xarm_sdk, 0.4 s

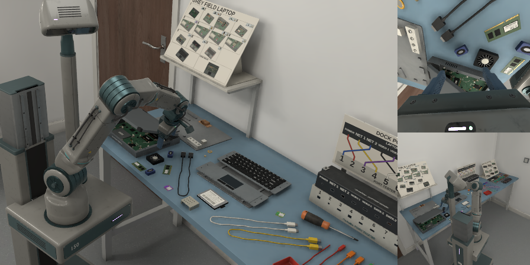R 130 453 89, -34 20 -92, 7 -97 -24, 82. Base. Camera 1124 -801 1013, -49 73 -48, 80 59 8
arm.set_servo_cartesian([129.8, 453.2, 89.3, -165.4, 18.2, 8.8])
arm.set_gripper_position(633)
base.move(0.0, 0.0, 0.0)

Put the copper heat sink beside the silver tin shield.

arm.set_servo_cartesian([123.3, 575.3, 79.3, -157.1, -4.0, 28.8])
base.move(0.0, 0.1, 0.0)
